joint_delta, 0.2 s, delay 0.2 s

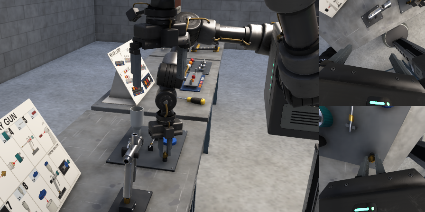R joints 99 -10 -122 91 -56 9 -111, 456 36 33, 0 0 -100, -84 -54 0, 18. L joints 162 41 -136 115 -80 48 106, 400 361 408, 0 0 -100, -65 -76 0, 110. Torso joints 739. Base. Camera 221 1080 624, 22 -91 -36, -97 -25 2

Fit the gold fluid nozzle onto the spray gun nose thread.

R531551544551525494495482 L499498501499501500501500 B500500500
